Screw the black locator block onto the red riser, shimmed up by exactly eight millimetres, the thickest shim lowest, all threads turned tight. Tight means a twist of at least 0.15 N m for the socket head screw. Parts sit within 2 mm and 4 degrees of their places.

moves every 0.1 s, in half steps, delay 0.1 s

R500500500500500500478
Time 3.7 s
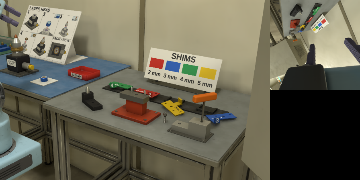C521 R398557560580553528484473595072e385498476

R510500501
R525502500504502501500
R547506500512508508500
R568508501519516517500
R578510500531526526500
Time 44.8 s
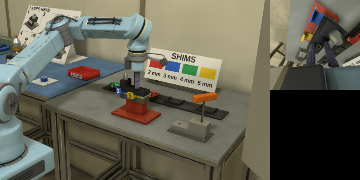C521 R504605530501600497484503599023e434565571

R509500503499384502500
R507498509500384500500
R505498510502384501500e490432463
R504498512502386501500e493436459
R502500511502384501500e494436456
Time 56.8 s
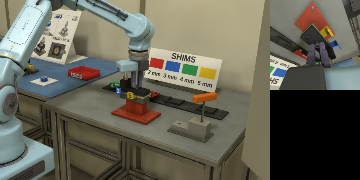C521 R506605533499600499403499476012e430530550

R501504492499616502500
R499504491497616501500
R499506491498616499500
R496506492498616499500e509574548
R496506492498616499500
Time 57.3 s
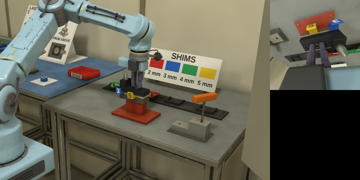C521 R505605532499600499435500576012e431548564

R496506494497614501500
R496506494497614501511
R497506497500578500500
R499504497500532500500
R502506494500474500500e501494496
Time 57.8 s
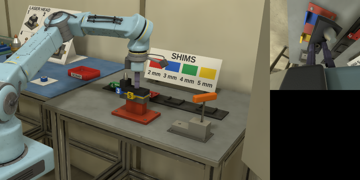C521 R504605532499600499508501600023e433560570

R507506492498420499500
R508504494500392500500
R508500501500384500500
R508498507500384500500
R507498509500384500500e495436460
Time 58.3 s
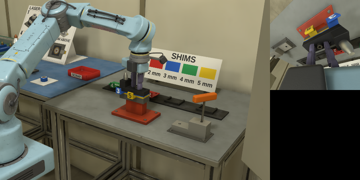C521 R506606531499600499431501573023e432549564

R505498510501384498500e496440458
R500500511502386501500e495440454
R499498510502384501500
R499498510500386500500
R494498511501386498500
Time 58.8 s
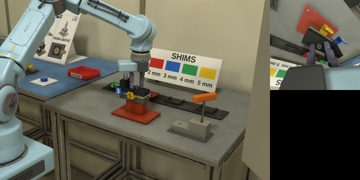C521 R507606533499600499404499471023e431532551

R492498510501384498500
R492498506500384500500e502460448
R490500503500386500500e502466452
R489500502501384498500
R489498500501386498500
